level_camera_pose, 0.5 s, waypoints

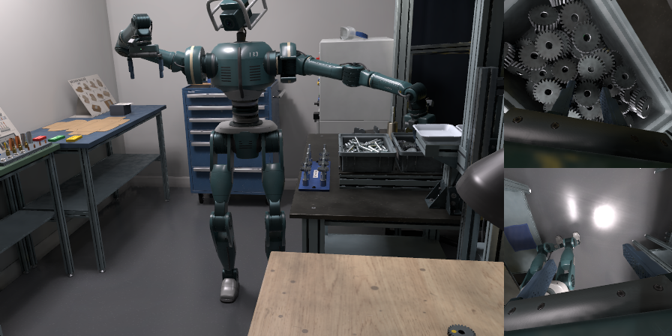R -438 183 1879, 0 100 0, -100 0 6, 110. L 643 466 1689, 25 96 9, 47 -4 -88, 41. Base. Camera 1410, -1 30 95, 100 4 0
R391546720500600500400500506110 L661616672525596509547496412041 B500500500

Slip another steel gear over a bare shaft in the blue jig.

L661614672525596510547497412031
